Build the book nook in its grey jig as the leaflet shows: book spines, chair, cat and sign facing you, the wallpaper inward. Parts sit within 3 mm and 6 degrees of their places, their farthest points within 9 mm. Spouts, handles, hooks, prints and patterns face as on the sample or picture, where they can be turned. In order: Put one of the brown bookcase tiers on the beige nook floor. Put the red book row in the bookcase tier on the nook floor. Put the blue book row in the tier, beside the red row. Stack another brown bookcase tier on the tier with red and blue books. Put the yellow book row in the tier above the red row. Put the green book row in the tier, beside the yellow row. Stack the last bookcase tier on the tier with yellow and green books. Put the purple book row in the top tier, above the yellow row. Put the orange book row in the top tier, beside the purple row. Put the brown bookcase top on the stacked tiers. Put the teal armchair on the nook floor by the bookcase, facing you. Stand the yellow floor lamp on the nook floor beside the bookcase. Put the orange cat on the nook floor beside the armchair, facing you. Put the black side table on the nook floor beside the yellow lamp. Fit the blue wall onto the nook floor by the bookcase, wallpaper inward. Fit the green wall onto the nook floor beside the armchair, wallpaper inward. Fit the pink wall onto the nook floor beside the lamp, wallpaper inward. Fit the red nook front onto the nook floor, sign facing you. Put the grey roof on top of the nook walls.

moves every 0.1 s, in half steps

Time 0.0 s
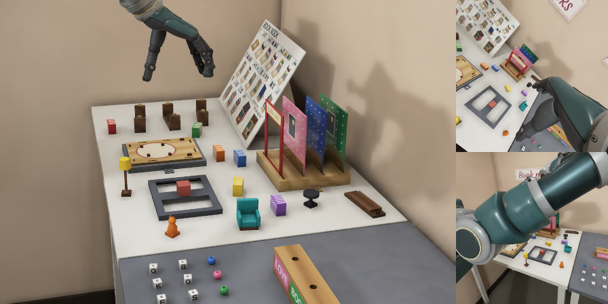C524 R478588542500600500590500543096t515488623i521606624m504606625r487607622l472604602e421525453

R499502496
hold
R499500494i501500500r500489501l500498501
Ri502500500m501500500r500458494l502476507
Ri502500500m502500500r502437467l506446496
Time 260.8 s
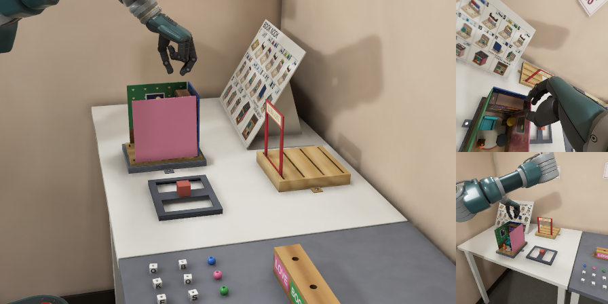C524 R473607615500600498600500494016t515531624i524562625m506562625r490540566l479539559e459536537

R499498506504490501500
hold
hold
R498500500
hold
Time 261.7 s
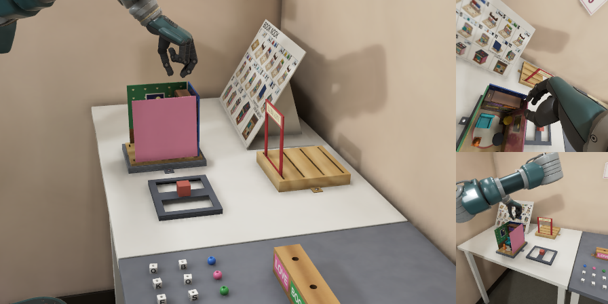C524 R474607611500600500600500498016t515531624i524562625m506562625r490540566l479539559e454537527

B477479440
B474476433
B473475431
B474477433
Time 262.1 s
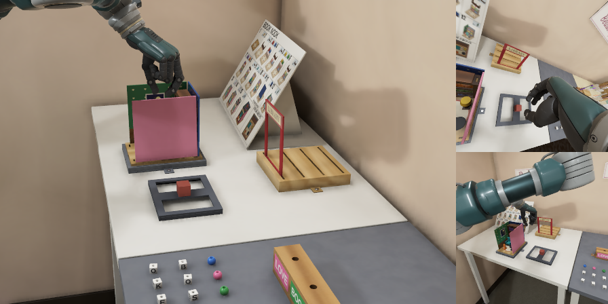C524 R467607569500600500597500477016t515531624i524562625m506562625r490540566l479539559e433537495

B476479439
B480482450
B486485464
B492490479
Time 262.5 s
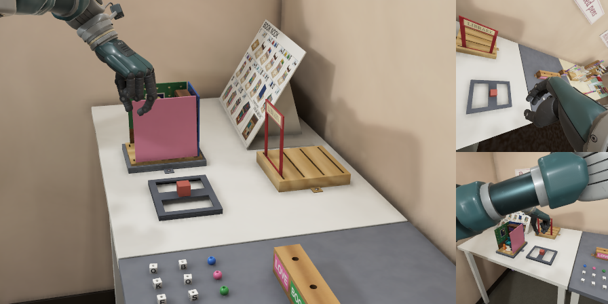C524 R458607544500600500593500463016t515531624i524562625m506562625r490540566l479539559e410537472

hold
hold
hold
hold
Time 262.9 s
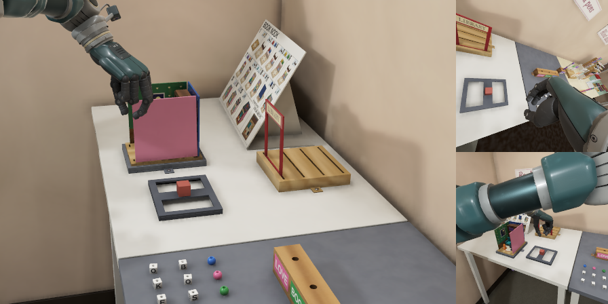C524 R456607539500600500592500461016t515531624i524562625m506562625r490540566l479539559e408538469

hold
hold
hold
hold
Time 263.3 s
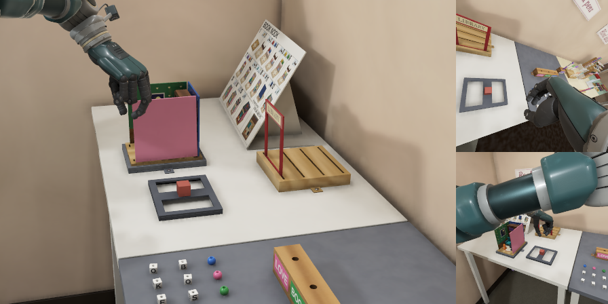C524 R456606539500600500592500461016t515531624i524562625m506562625r490540566l479539559e407538469

R513500507t500499500i500501500m500501500
R529500519
R550502533500496500500
R566506545500490500500
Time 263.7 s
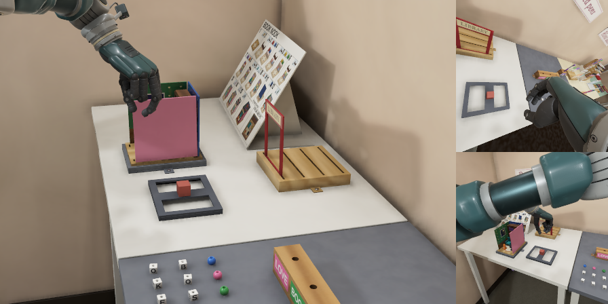C524 R462606543500600500592500462018t515530624i524563625m506563625r490540566l479539559e413536474

R577508552500484500500e562488565
R582508555500478498500e559492568
R582506555500476498500e555498567
R582508555502476498500e554506571
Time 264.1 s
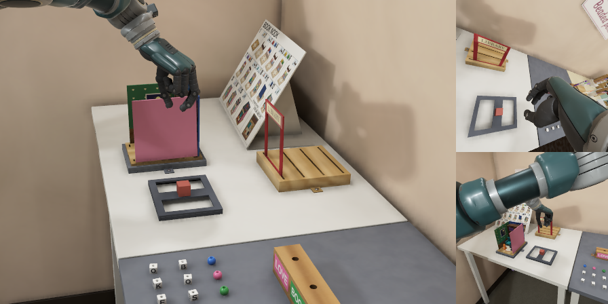C524 R480608556499600499597500476018t515530624i524563625m506563625r490540566l479539559e423535485

R584508555502476498500e552510573
R584508555500476498500e551518575
R584508555500476498500e548520578
R582512555500476498500e546524582
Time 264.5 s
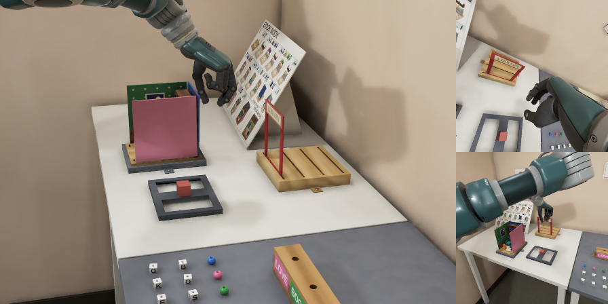C524 R496609567499600500600501491018t515530624i524563625m506563625r490540566l479539559e432537498

R582512555500476498500e544530588
R582510555502476498500e543540591
R584510555503478497500e538544596
R583512553501478496500
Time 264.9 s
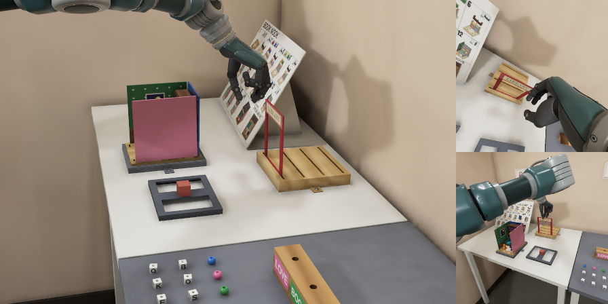C524 R517612581499600500599501511018t515530624i524563625m506563625r490540566l479539559e439542513

R573512549500478498500
R563512540500480498500
R542512525500486498500
R518512512
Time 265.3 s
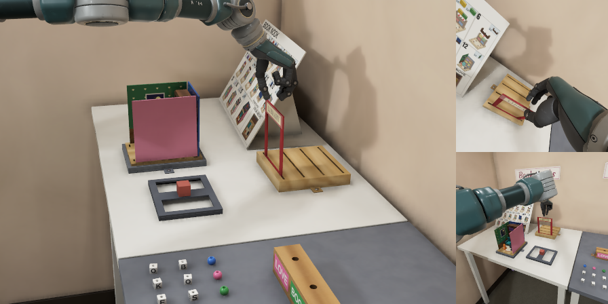C524 R532615591499600500597501525018t515530624i524563625m506563625r490540566l479539559e443552529

R502508500500498498500
hold
hold
hold
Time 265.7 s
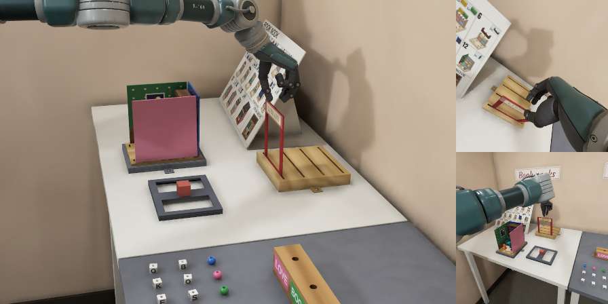C524 R533616592499600500597501525018t515530624i524563625m506563625r490540566l479539559e443553531

hold
R493510496501500496500
R489522495501500494500
R487532495
